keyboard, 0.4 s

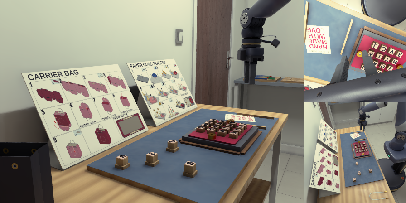R 363 131 995, 1 100 -1, 7 -1 -100, 31. Base. Camera 337, 0 20 98, 100 1 0

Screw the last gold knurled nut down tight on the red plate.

esc
